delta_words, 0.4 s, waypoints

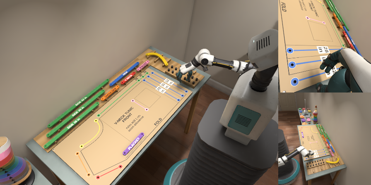R 311 1169 1159, -4 100 -1, -99 -4 -14, 31, tips 15 24 124, 24 70 126, 6 70 125, -10 40 66, -21 39 60. Base. Camera 1248, 0 75 66, 100 0 0

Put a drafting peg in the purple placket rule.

R right 0 close 1t500499500i500501500m500501500r500500500l500500500 B494436508
